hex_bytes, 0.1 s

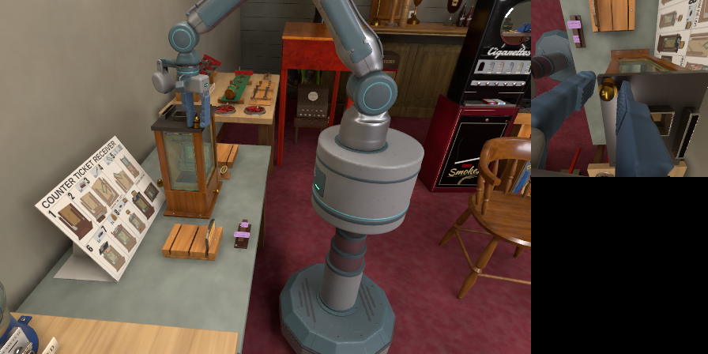R -222 380 949, 0 100 0, -92 0 40, 35. Base. Camera 743, 1 52 85, 100 -2 0

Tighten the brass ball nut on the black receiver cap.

8297F98028077FF54C9DB800800800
